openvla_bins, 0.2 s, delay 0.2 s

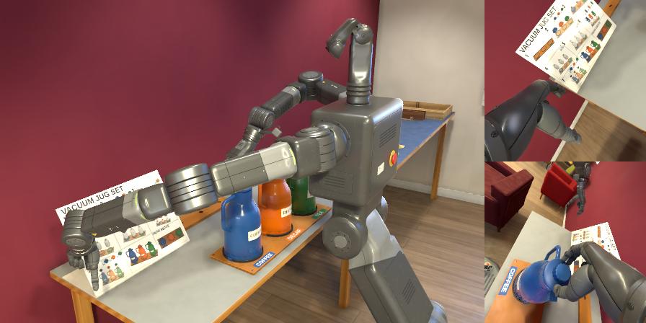R -3 63 1411, 3 94 34, -79 23 -57, 52, tips 15 13 124, 24 80 125, 7 80 125, -10 40 66, -21 40 59. L -403 307 1118, 3 94 33, 41 29 -87, 92, tips 15 6 125, 23 -101 125, 6 -100 125, -10 -41 66, -21 -39 59. Base. Camera 811, -2 -94 -33

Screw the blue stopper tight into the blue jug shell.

128 128 128 126 82 112 140 128 128 128 128 128 128 128 128 128 128 128 128 128 128 128 128 128 128 128 128 128 244 128 128 128 128 128 128 128 128 128 128 128 128 128 128 128 128 128 128
